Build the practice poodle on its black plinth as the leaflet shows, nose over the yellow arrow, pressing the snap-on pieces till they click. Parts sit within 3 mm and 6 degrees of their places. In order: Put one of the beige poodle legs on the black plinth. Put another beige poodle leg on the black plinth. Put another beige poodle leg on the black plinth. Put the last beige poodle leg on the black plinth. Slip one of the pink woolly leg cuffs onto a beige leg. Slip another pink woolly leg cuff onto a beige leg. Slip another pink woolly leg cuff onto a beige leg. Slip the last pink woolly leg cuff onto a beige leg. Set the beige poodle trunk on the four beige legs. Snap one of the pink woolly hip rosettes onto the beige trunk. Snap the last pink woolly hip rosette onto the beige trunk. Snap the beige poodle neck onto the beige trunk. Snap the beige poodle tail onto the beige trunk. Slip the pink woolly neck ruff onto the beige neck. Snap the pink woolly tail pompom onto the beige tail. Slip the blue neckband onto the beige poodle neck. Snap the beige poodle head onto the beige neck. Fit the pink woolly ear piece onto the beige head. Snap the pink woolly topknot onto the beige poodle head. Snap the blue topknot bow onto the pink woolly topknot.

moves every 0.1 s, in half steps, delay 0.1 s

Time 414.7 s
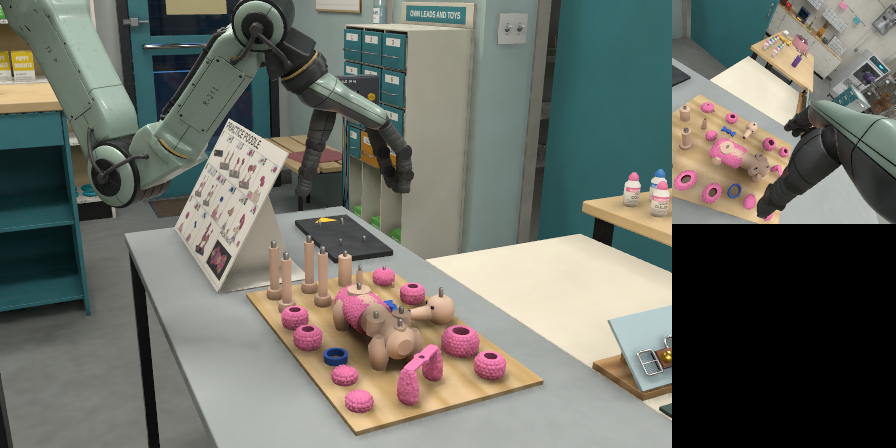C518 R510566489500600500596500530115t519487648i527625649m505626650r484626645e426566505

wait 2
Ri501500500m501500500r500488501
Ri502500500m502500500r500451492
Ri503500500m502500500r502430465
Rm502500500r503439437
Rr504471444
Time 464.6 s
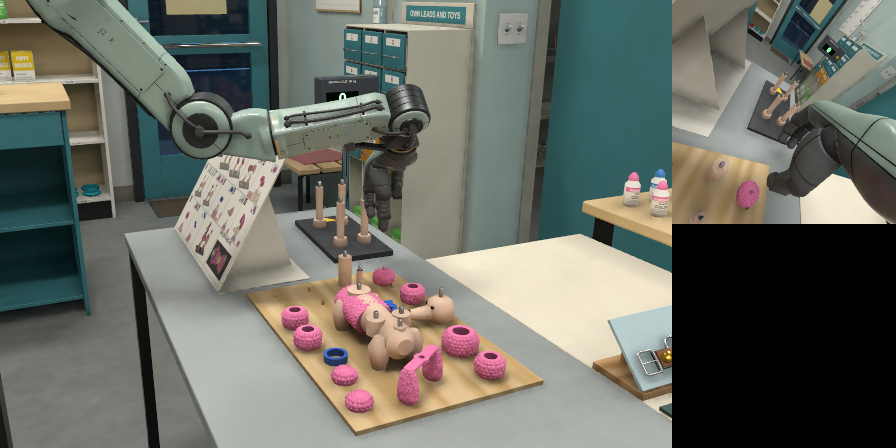C518 R529606568500600502492498600055t519519649i530593650m508593650r487548580e450554532

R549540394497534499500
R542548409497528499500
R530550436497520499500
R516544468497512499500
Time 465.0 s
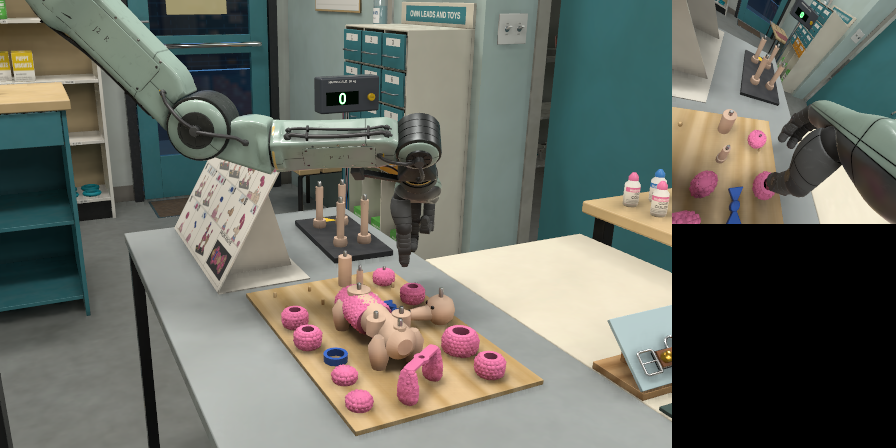C518 R539615544500600501519499598055t519519649i530593650m508593650r487548580e453551521

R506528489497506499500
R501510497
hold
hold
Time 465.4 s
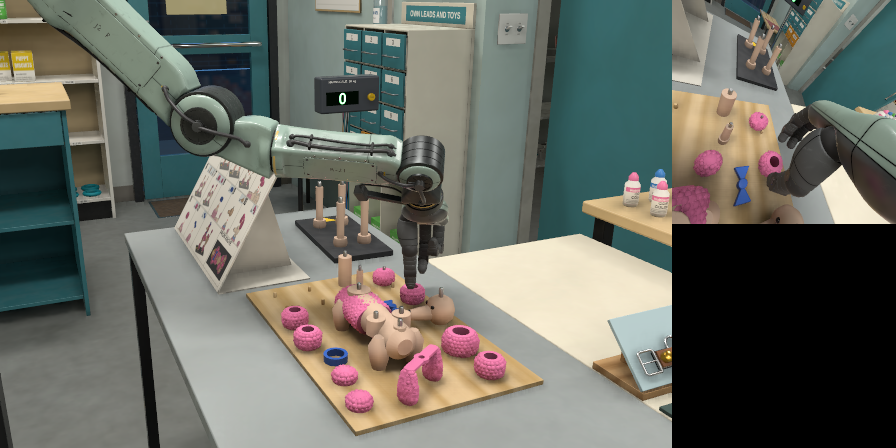C518 R541622540500600500525500597055t519519649i530593650m508593650r487548580e455549519

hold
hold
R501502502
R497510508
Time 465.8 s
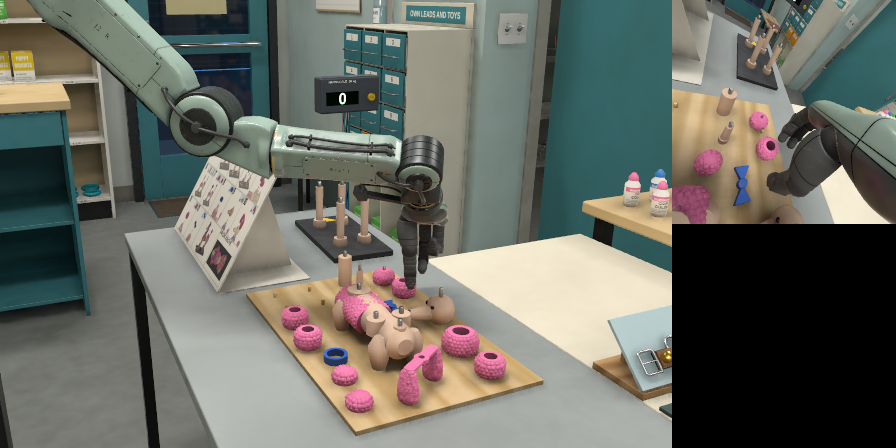C518 R541622540500600500525500597055t519519649i530593650m508593650r487548580e455549519

R493520514
R495530513
R499534507
R499530503502500499500
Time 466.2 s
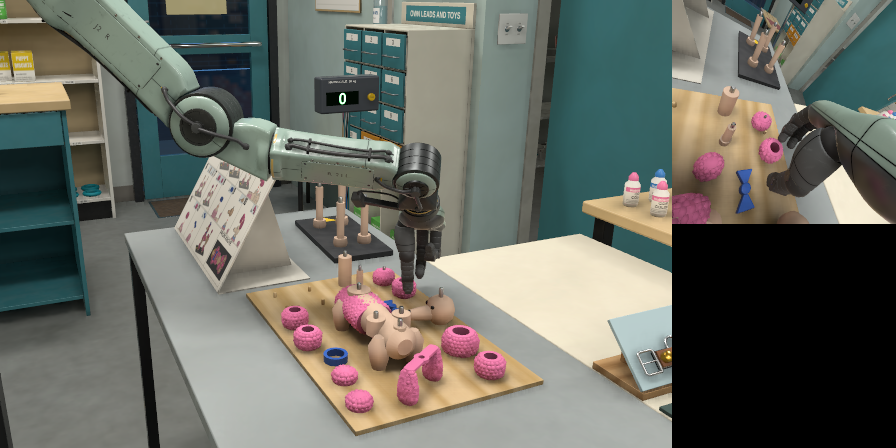C518 R540626542500600500525500597055t519519649i530593650m508593650r487548580e455549520

R497526499
R497522497
hold
Ri500494501
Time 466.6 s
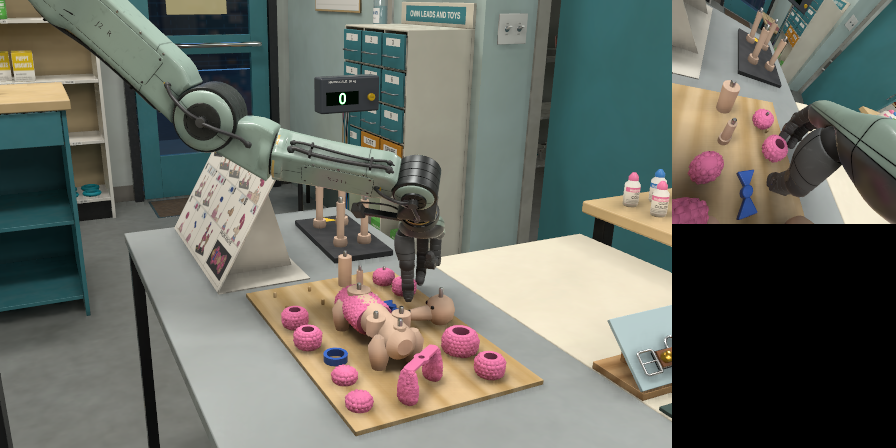C518 R541629543501600502525498597057t519519649i531598650m508593650r487548580e456548520

Ri500492500
Ri500490500
Ri500496500
Ri500501500
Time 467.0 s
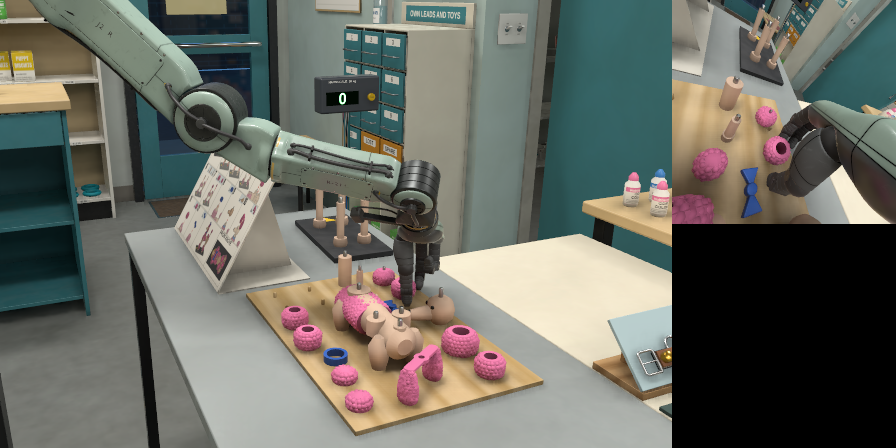C518 R540631542500600501525499597054t519519649i531592650m508593650r487548580e456548520

hold
Ri500502500
R500492500
R500474500
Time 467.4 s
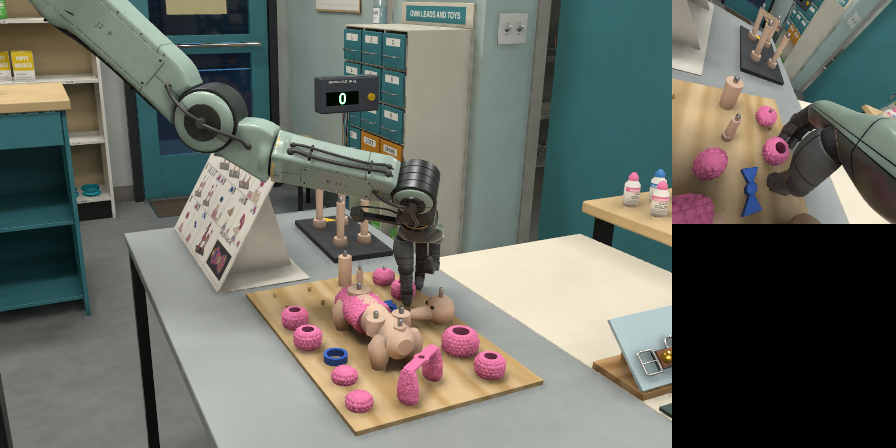C518 R540631542500600500525500597055t519519649i531593650m508593650r487548580e456548520

R499460507498504501500
R495456518498514501500
R489468525498518501500
R491490524498514501500
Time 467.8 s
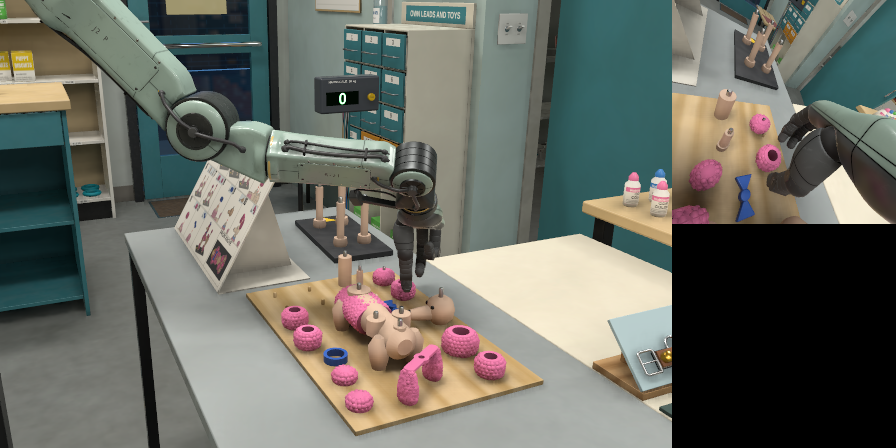C518 R540624544500600499529500596055t519519649i531593650m508593650r487548580e451553522

R497508517498510501500
R499508507
hold
hold
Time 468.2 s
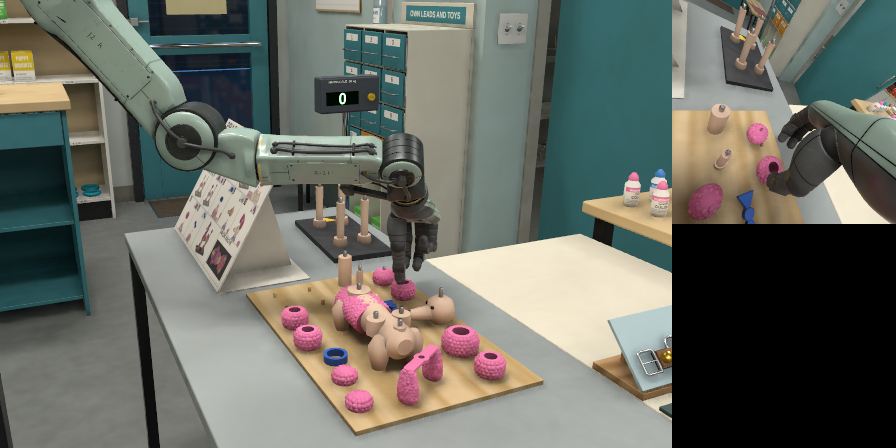C518 R538623548500600498537502593055t519519649i531593650m508593650r487548580e447556524

R500498500500506500500
R500494500500512500500
R499492498500518500500
R499490498502526499500
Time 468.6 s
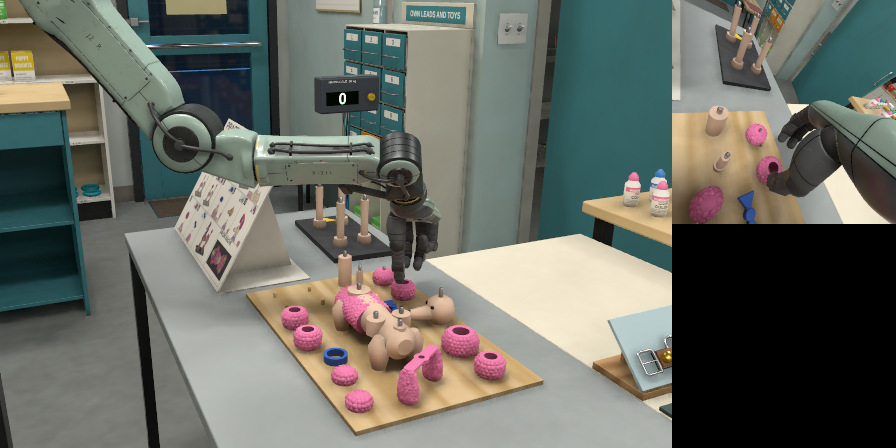C518 R538622547499600498541502591055t519519649i531593650m508593650r487548580e445557524

R498490496502532499500
R498488495500536500500
R497490493500538500500
R496496491502536499500
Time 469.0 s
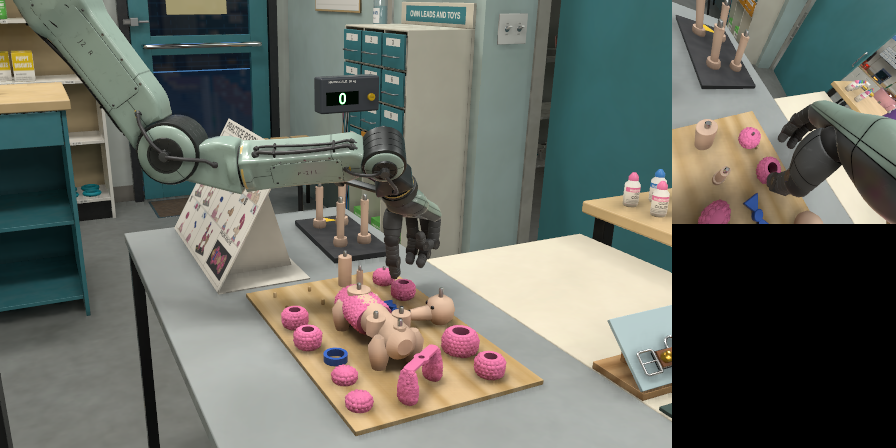C518 R538620547499600499561501579055t519519649i531593650m508593650r487548580e438562525

R498500490502534499500
R499504492500532500500
R498508495499528498500
R498510496499526498500
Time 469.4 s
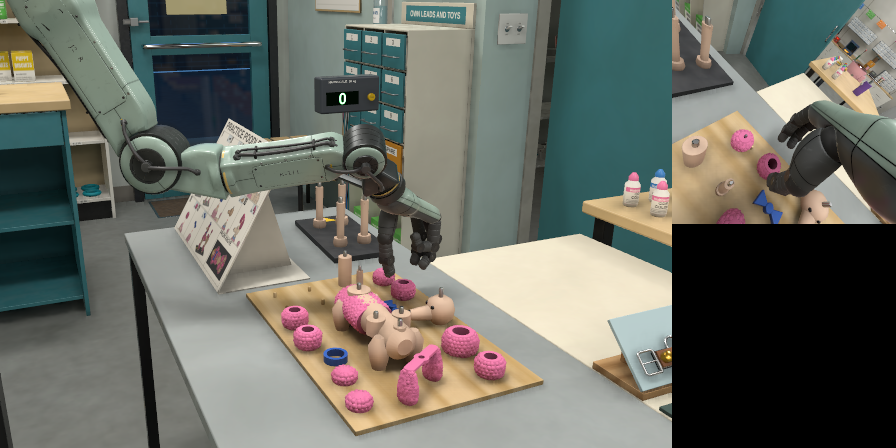C518 R538620545499600501580500560055t519519649i531593650m508593650r487548580e431567526

R499510498500520500500
R500506500500512500500
R500504500500506500500
hold
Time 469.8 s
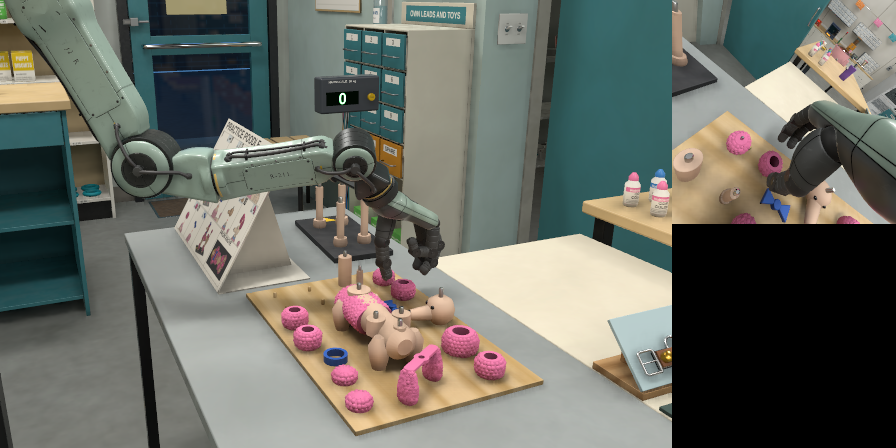C518 R537622544500600501588500547055t519519649i531593650m508593650r487548580e427568527

hold
R498518501497500499500
R498536501
R500542500
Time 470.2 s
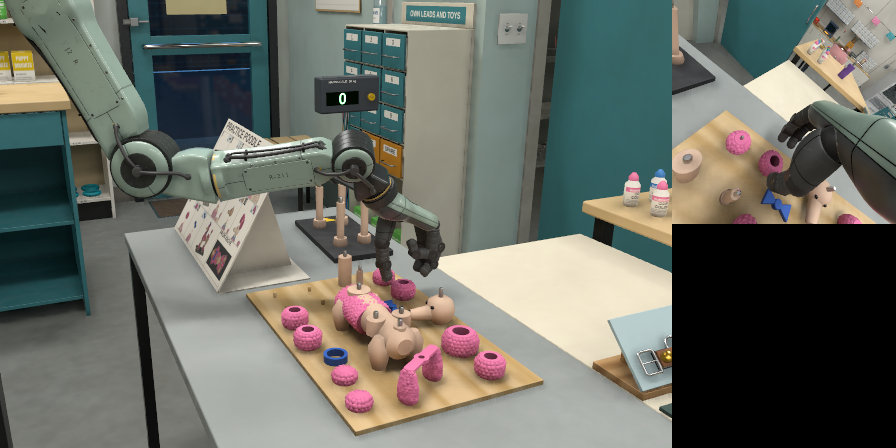C518 R537623544500600500589500546055t519519649i531593650m508593650r487548580e427569527

R502536499
R500522500
hold
hold
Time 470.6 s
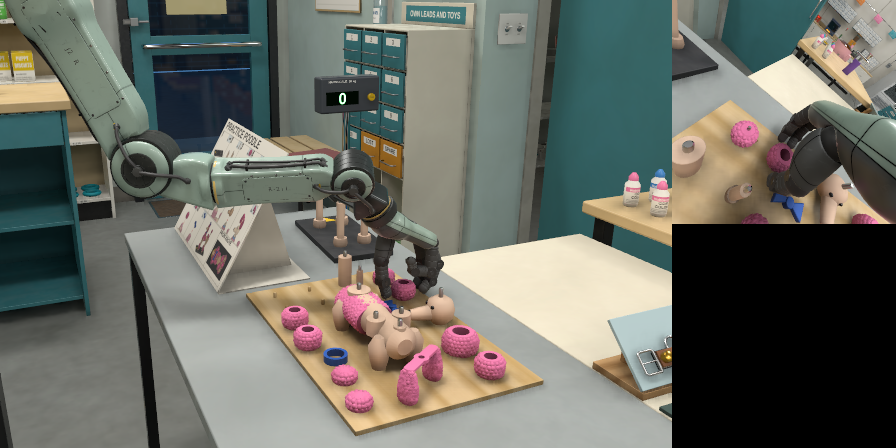C518 R537631544500600500589500546055t519519649i531593650m508593650r487548580e427569527

hold
Rt500502500i500498500m500498500
Rt500505500i500495500m500495500
Rt500505500i500495500
Rt500505500i500495500m500495500
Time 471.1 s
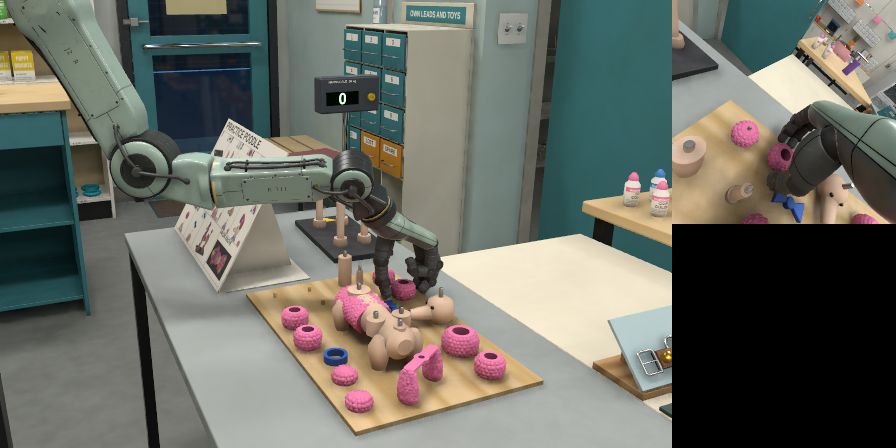C518 R537631544500600500589500546052t519520649i531591650m508591650r487548580e427569528

Rt500504500i500495500m500495500
Rt500504500i500495500m500495500
Rt500504500i500495500m500495500
Rt500501500i500494500m500495500
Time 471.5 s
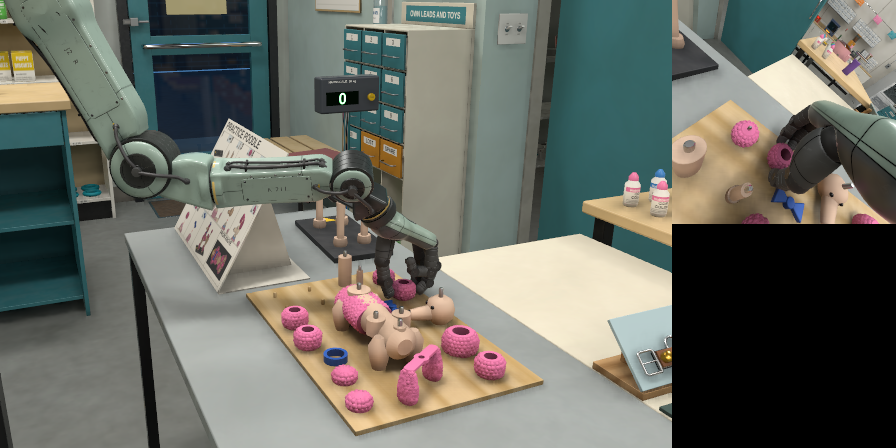C518 R537631544500600500589500546040t520526649i531585650m508585650r487548580e427569528

Rt500503499i500498499m500499499
Rt501510498i499496499m500497499r500501498
Rt501518496i499494498m500495498r500500496
Rt502519496i499492498m500493498
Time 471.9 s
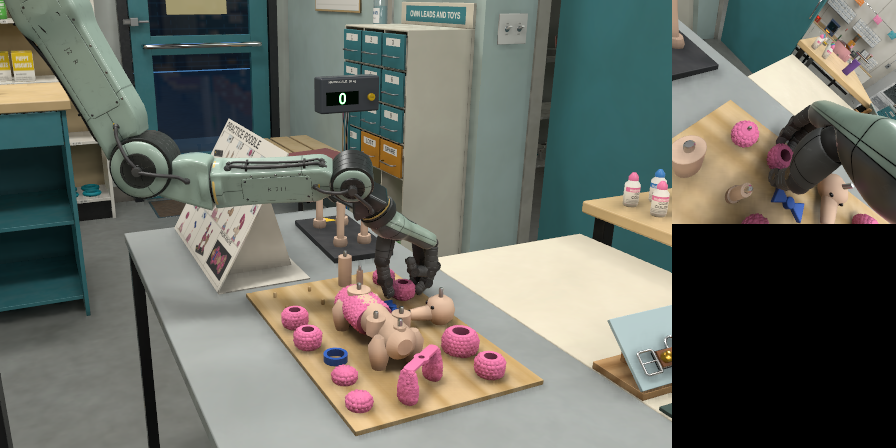C518 R537631544500600500589500546037t519526649i531583650m508583650r486548579e427569528

R500496500i499490498m500491497r500500496
R499482503500498500500r500500497
R497464508500496500500r500500497
R494446529500490500500r500501497
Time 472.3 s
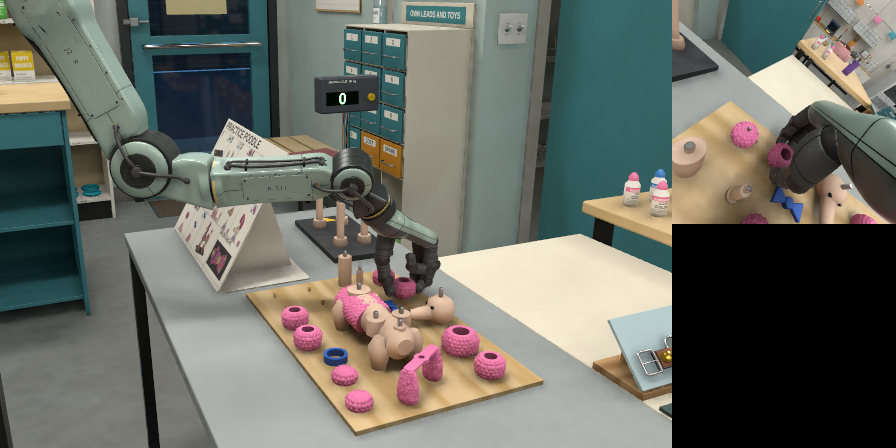C518 R537629544500600500589500546035t520528648i531582650m508582650r487549574e427569528

R487432554500482500500
R480426577500476500500r500501497
R476428592500472500500
R474432602501470502500r500501497
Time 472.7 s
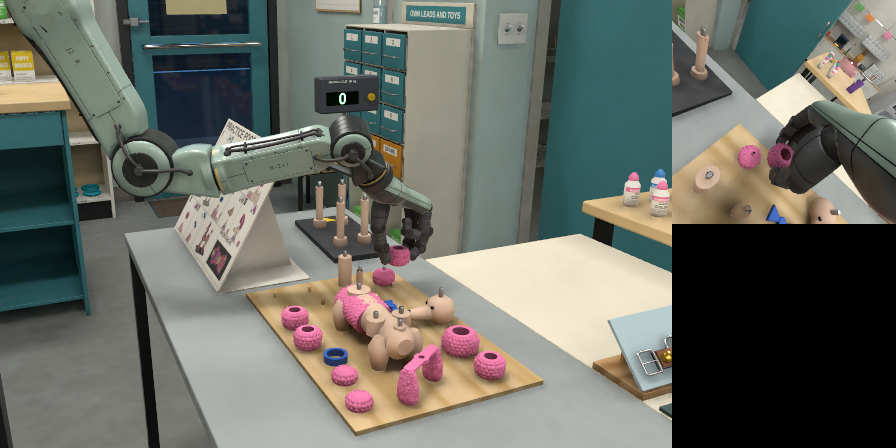C518 R534615555501600499582500557035t520528648i531582650m508582650r486550571e427569530

R473438605501466502500
R472444607501464502500
R471448610501462502500r500501499
R470452613501462502500
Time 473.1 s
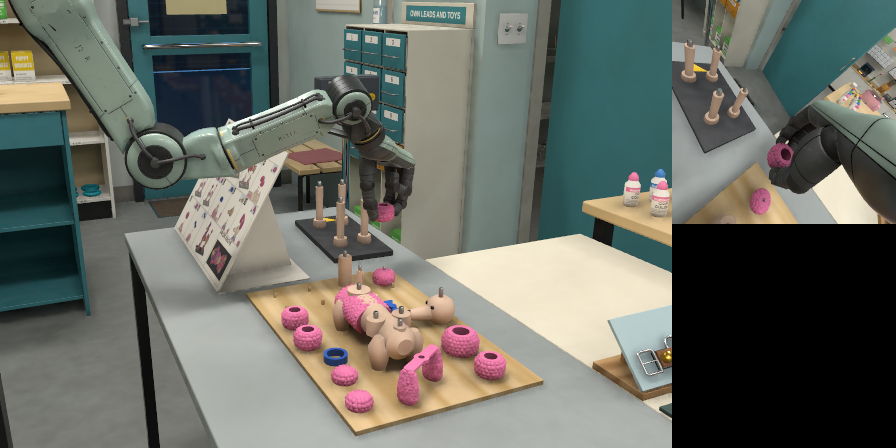C518 R528601578501600499566500575035t520528648i531582650m508582649r486550568e430567537

R471458616501462502500
R470466617501462502500
R470474617503462501500
R469484620503462501500
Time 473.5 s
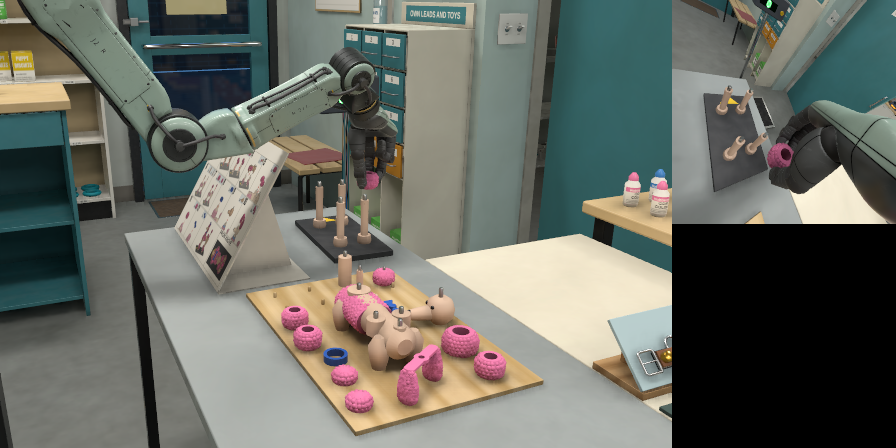C518 R522592603501600499541501591035t520528648i531582650m508582649r486551568e437561547

R469492620501466502500
R469502620503468501500
R468512618502470499500
R471524605502474499500
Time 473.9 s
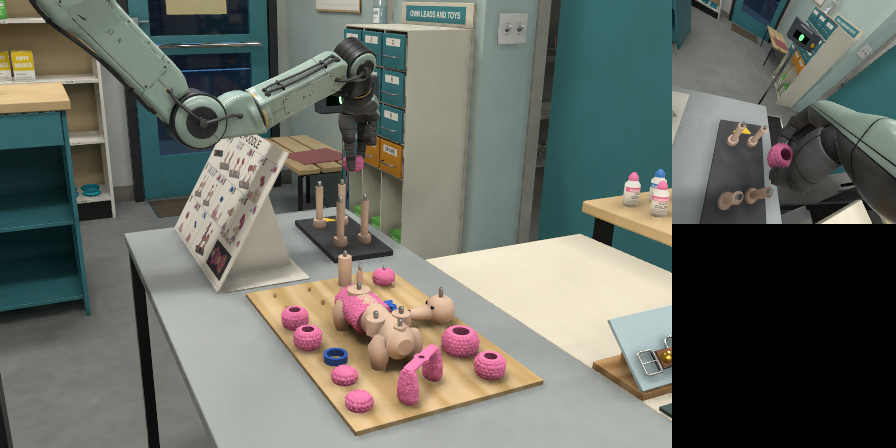C518 R515590630500600499515501599035t520528648i531582650m508582649r486551568e442554560

R478532587502480499500
R485536555502486499500
R494534525502492499500
R499522507
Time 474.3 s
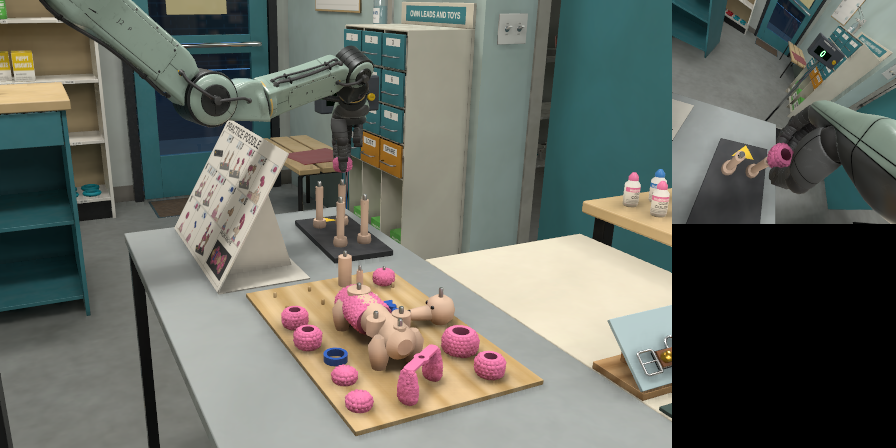C518 R510597649500600499499501600035t520528648i531582650m508582649r486551568e445547570

hold
hold
hold
R502508499503500501500
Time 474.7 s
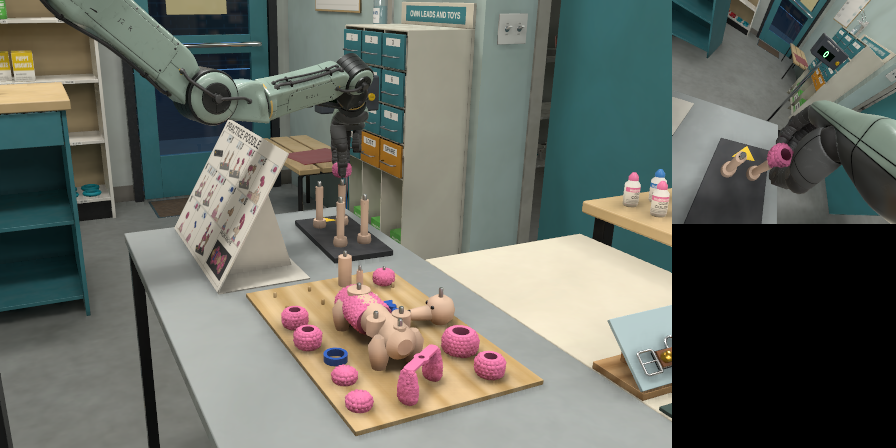C518 R510599650501600500498501600035t520528648i531582650m508582649r486551568e445546571

R501514497
R501516497
R502516499
R500518500
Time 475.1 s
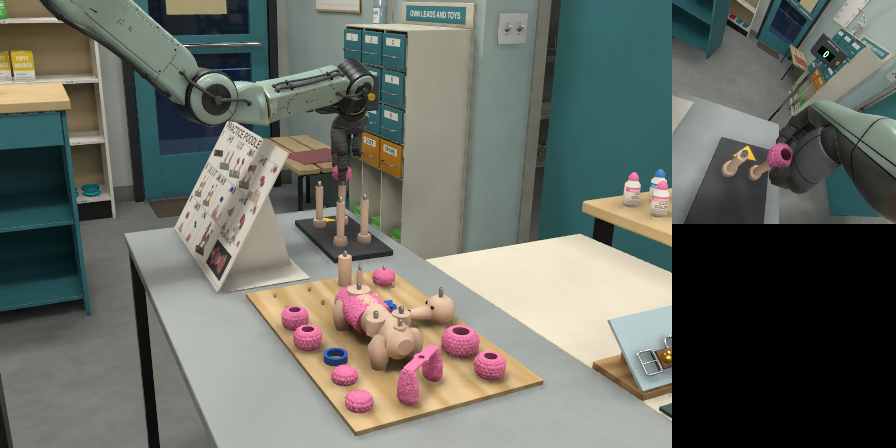C518 R510602650500600501498499600035t520528648i531582650m508582649r486551568e445547570

R500520500
R500526500
R500532500
R500544500
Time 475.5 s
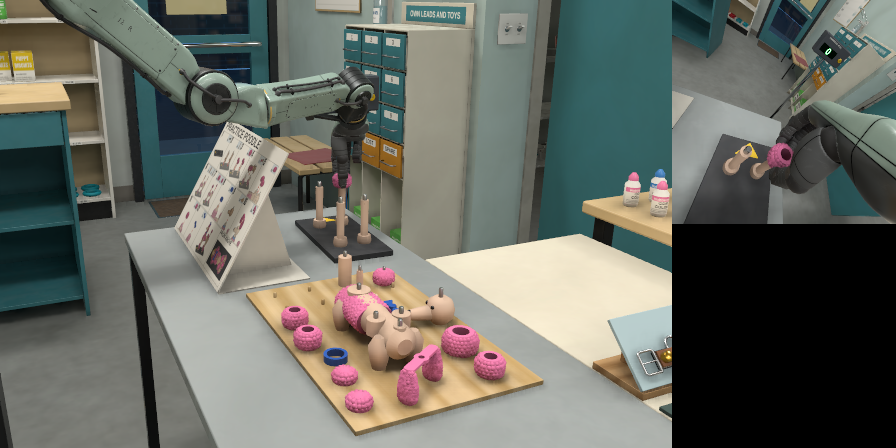C518 R510607650500600501498499600035t520528648i531582650m508582649r486551568e445546570

R500554500
R499556498
R499550498
R500536500
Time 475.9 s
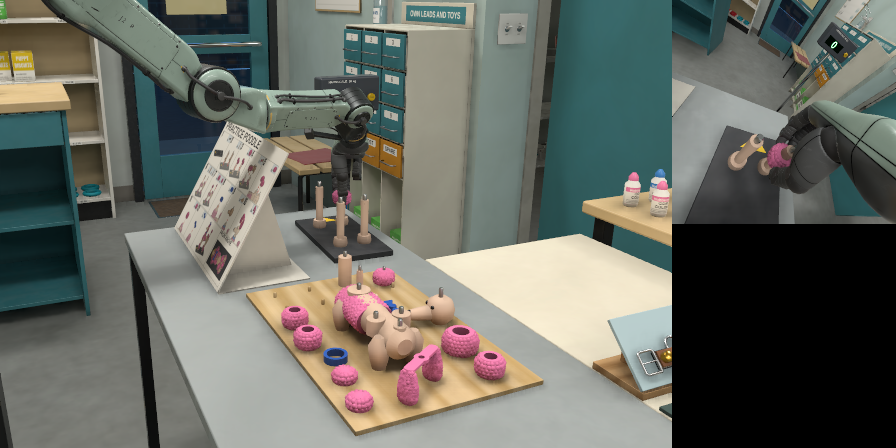C518 R510618650500600500498500600035t520528648i531582650m508582649r486551568e446545571

R500522500
R500516500
R500512500
R500506500
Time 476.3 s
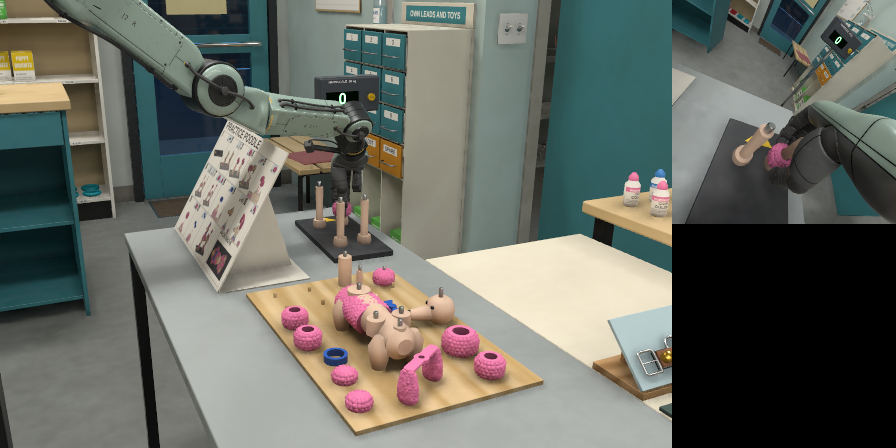C518 R510624650500600501498499600035t520528648i531582650m508582649r486551568e448543572

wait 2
Rt501509499i499495499m500496499
R500500500t501500500i500499500m500499500
Rt500499500i500501500m500501500
hold
Rt500500499i500501500m500501500
Rt500499500i500501500m500502500
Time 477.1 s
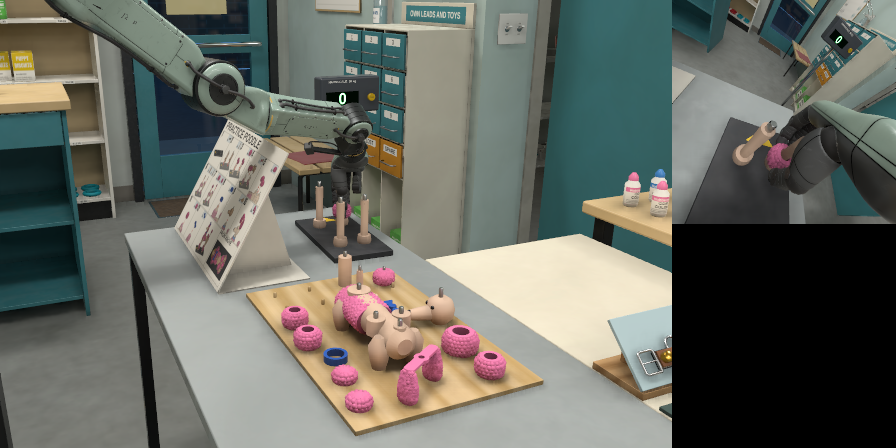C518 R510625650500600501498499600039t520525649i531584650m508584650r486551568e448542572

Rt500496500i500506500m500506500r500500501
R500490500t500491500i500511500m500510500r500498506
R500474500t500494500i500508500m500508500r500499506
R500450500t500497500m500504500r500499506
R500424500r500499506
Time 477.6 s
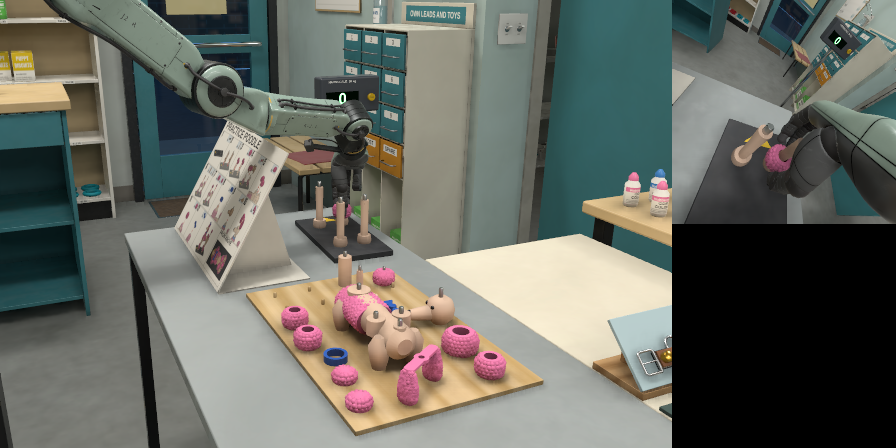C518 R510622650500600501498499600055t520519648i531593650m508593650r486550572e447544572

R501404497r500499505
R500396491r500499504
R503404468499504503500
R505428429499506503500
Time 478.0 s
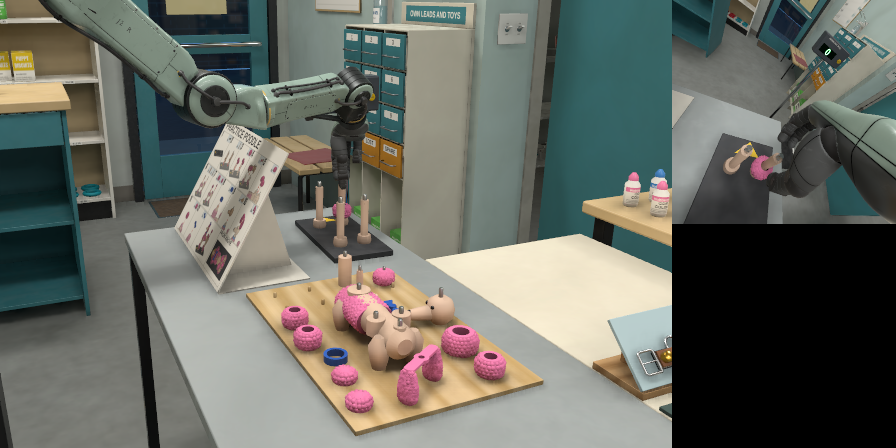C518 R510603649501600501498499600055t520519648i531593650m508593650r486549578e444548569

R506456401499508503500r500500501
R507480385499508503500
R508498378498508501500
R508508378498510501500
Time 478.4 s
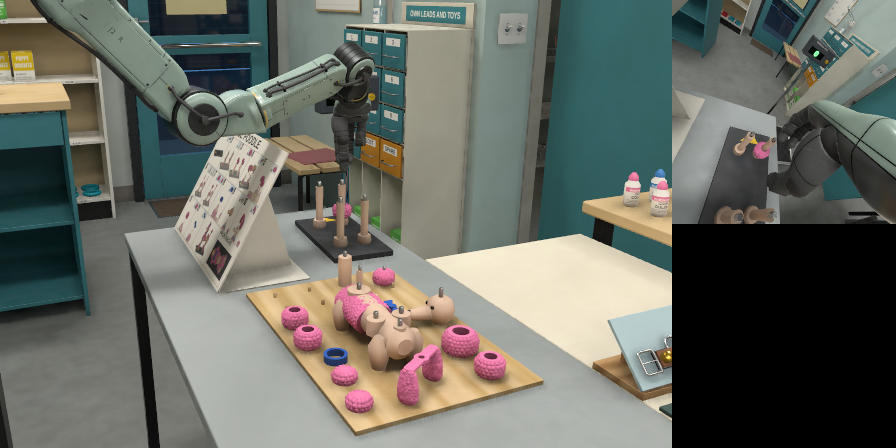C518 R511592629501600501504499600055t520519648i531593650m508593650r487549580e441555559

R506512379499510503500
R502514378499510503500
R498516376498510501500
R492516376496512502500
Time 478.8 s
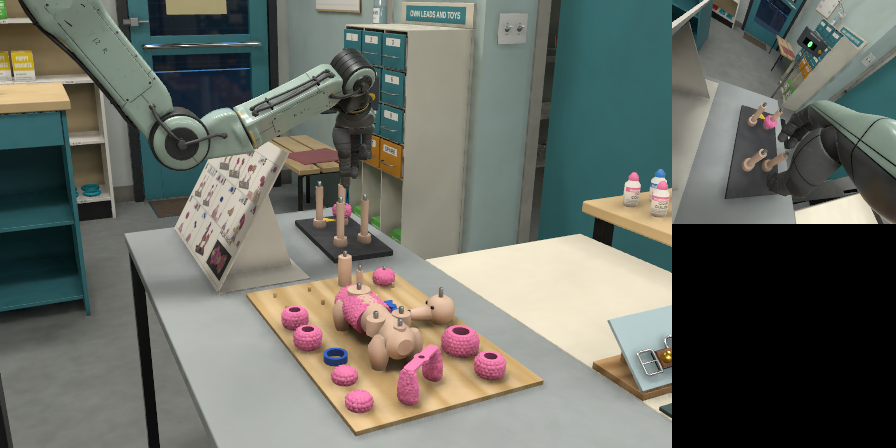C518 R512593602501600502512498599055t520519648i531593650m508593650r487549580e435563545

R487516379497512503500
R483516380499512503500
R479516380498512501500
R472514381498510501500
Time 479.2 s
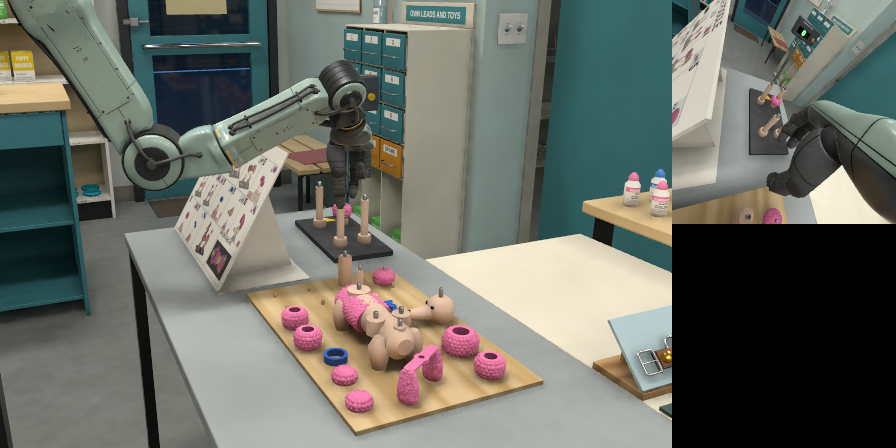C518 R509597575500600501521499598055t520519648i531593650m508593650r487549580e427568534

R466514381498510501500
R462516383498512501500
R460520387498510501500
R456524388498510501500
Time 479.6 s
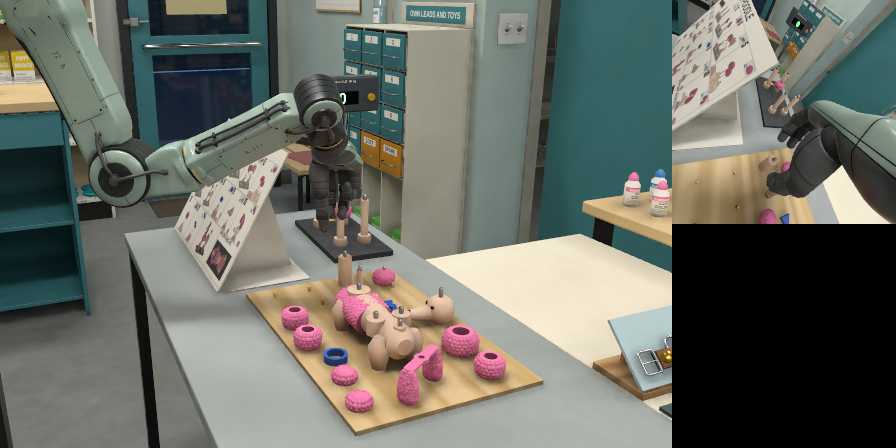C518 R502600550501600501529498596055t520519648i531593650m508593650r487549580e417572525

R457534390499510503500
R458544394497508503500
R465556408496508502500
R475568430498506501500
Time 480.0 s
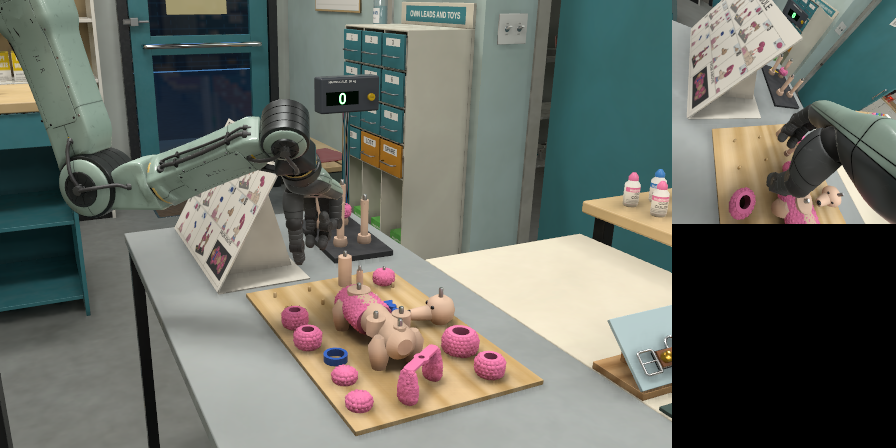C518 R492607525500600502536498593055t520519648i531593650m508593650r487549580e408575520

R484566455498504501500
R490552478498504501500
R497532493
R499512498
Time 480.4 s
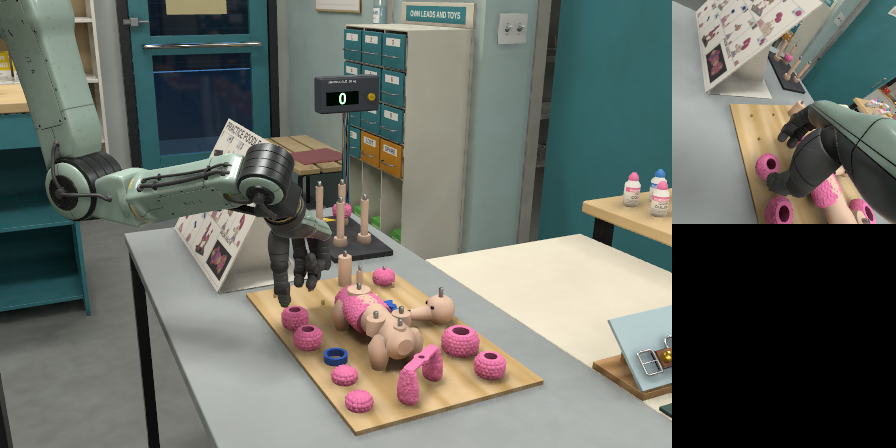C518 R488620515500600502540499592055t520519648i531593650m508593650r487549580e404576519

hold
R500500500
hold
R500510500
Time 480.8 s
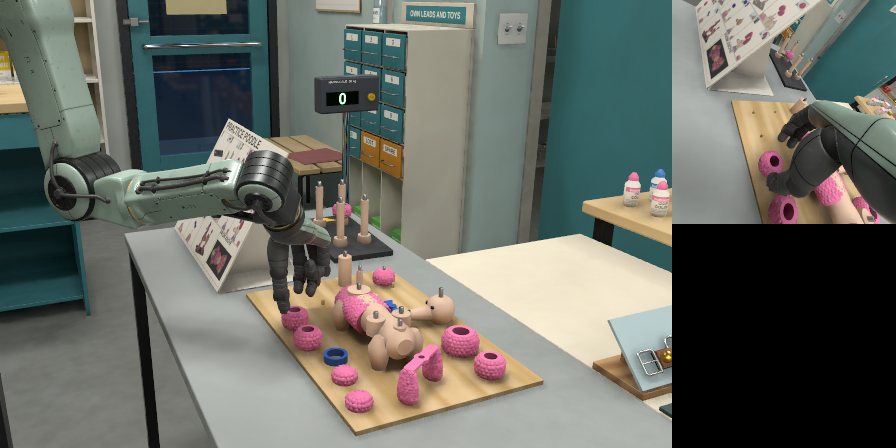C518 R488622514500600501540499592055t520519648i531593650m508593650r487549580e403576520

R501530502498500501500
R501542502
R500542500
R500530500499500498500
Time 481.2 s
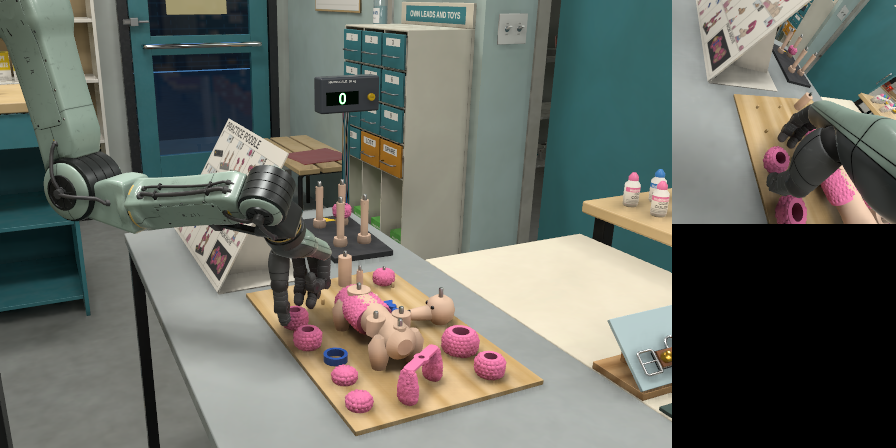C518 R488628515499600500540500592055t520519648i531593650m508593650r487549580e403576520

hold
hold
hold
R500500500
Rt500503500i499496500m500497500
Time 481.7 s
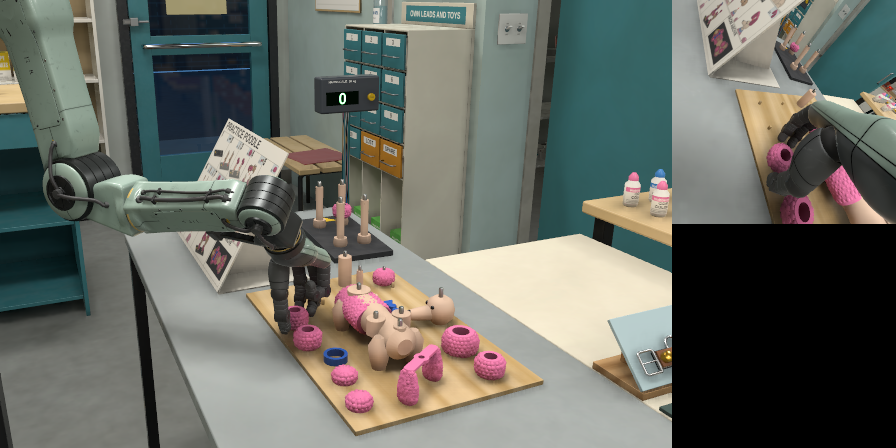C518 R488631515500600500540500592055t520519648i531593650m508593650r487549580e402576520

Rt500505500i499494500m500495500
Ri500494500m500495500
Rt500504500i500494500m500495500
Rt500504500i500494500m500495500
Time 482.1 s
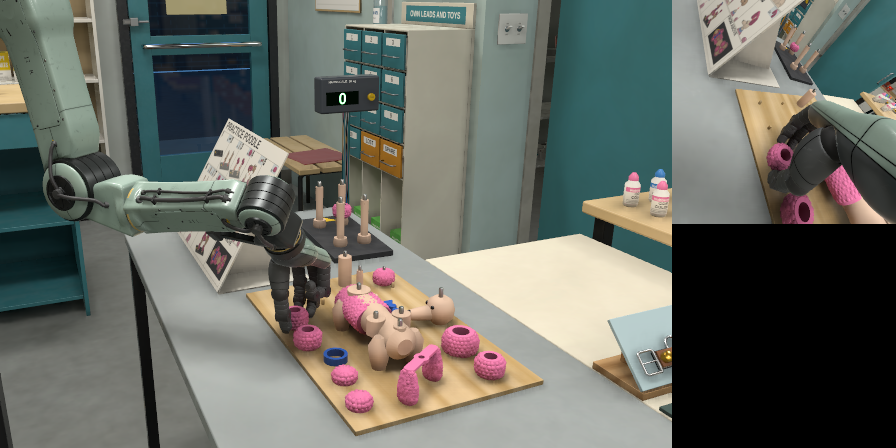C518 R488631515500600500540500592046t520523648i531587650m508588650r487549580e402576520

Ri500494500m500495500
Rt500504500i500494500m500495500
Rt500499500i500499499m500495500
Rm500495500
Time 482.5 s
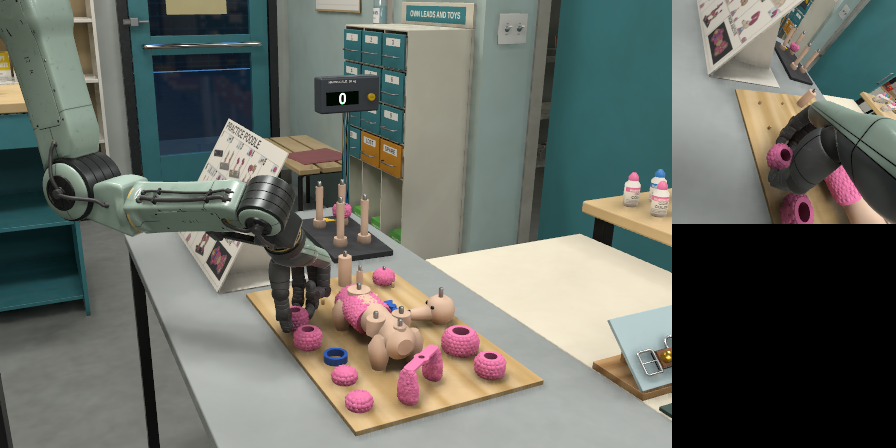C518 R488631515500600500540500592038t520525649i531582651m508583650r487549580e402576520

Rt500504499i500496499m500499499
Rt501512498i499493499m500498499r500500497
Rt500513498i499493499r500500496
R501490502t501514498i499493499m500496499
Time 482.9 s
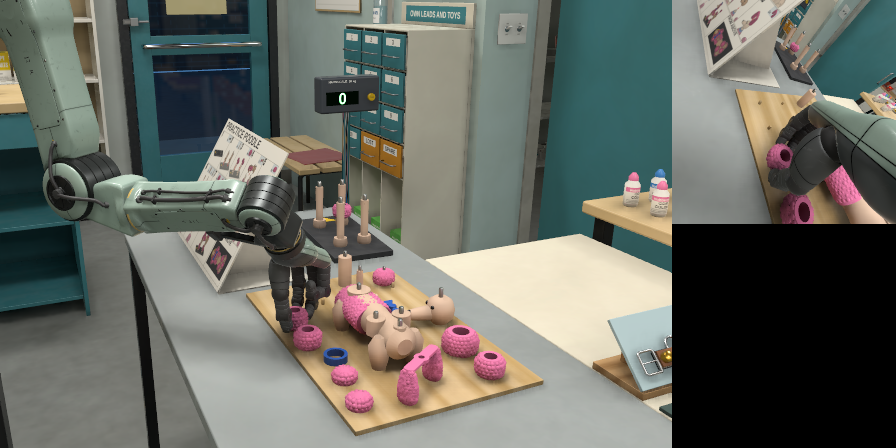C518 R488631515500600500540500592037t520525648i531581650m508581650r487549578e402576520

R502472505500498500500i499492498m500495498r500500497
R509456525500496500500i499491498r500500497
R518444555500492500500t501513498r500500497
R527444584500486500500t502514497r500501497
